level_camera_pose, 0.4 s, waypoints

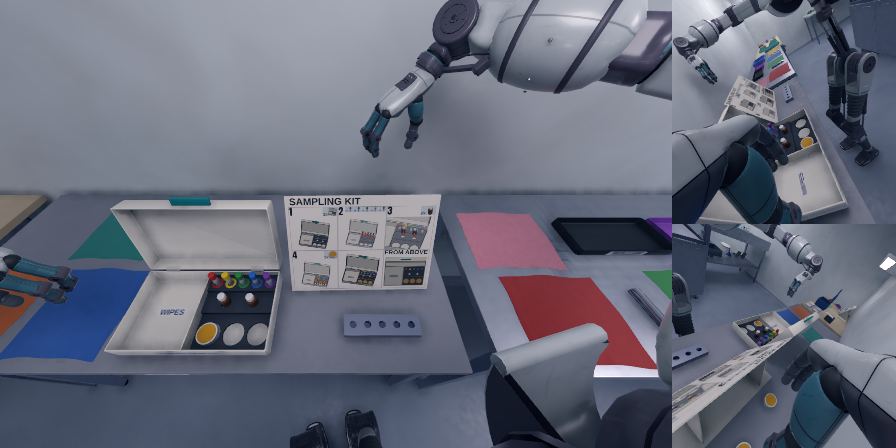R 147 320 538, 3 100 0, -96 2 -29, 78, tips 21 9 153, 30 107 155, 6 107 155. L -578 418 170, 0 100 0, -98 0 -18, 58, tips 21 -19 154, 30 -97 155, 6 -97 155. Base. Head -14 50. Camera 673, 0 77 64, 100 0 0
R537580384503600500404502471078t500500500i500500500m500500500 L356605292500600500402500482058t500500500i500500500m500500500 B500500500 E500500

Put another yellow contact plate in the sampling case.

R536596394503600500404503471078
